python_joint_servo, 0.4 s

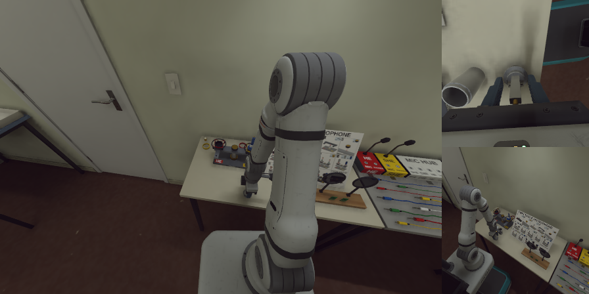R joints -3 25 145 0 10 96, 367 16 42, 0 0 -100, -100 5 0, 44. Torso joints 486. Base. Camera 4 151 739, 69 0 -72, 1 -100 0
arm.servo_j([-0.052, 0.437, 2.524, -0.005, 0.179, 1.680])
arm.gripper.move(0.044)
torso.move(0.486)
base.move(0.000, 0.000, 0.000)

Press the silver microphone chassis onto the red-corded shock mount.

arm.servo_j([-0.053, 0.468, 2.527, -0.011, 0.138, 1.695])
